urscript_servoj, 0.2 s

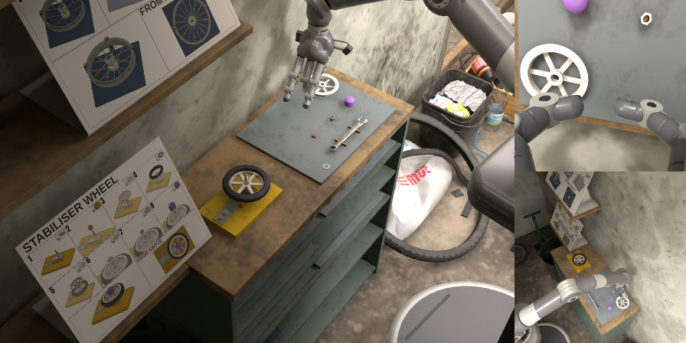R joints 2 56 6 67 -24 68 -122, 753 16 91, 0 1 -100, -30 95 1, 30, tips 0 -29 157, 30 122 160, 0 24 160, -30 124 157. Torso joints 832. Camera -287 1280 1424, 49 -48 -73, -70 -71 0
servoj([0.0385, 0.9691, 0.1069, 1.1702, -0.4221, 1.1861, -2.1253])
rq_move(204)
set_thumb([0.000, -0.029, 0.157])
set_index([0.030, 0.122, 0.160])
set_middle([0.000, 0.024, 0.160])
set_ring([-0.030, 0.124, 0.157])
set_torso([0.832])

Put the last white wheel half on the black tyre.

servoj([0.0877, 1.0388, 0.1003, 1.0923, -0.4271, 1.1899, -2.1658])
rq_move(216)
set_thumb([0.000, -0.024, 0.157])
set_index([0.030, 0.123, 0.158])
set_middle([0.000, 0.021, 0.158])
set_ring([-0.030, 0.121, 0.160])
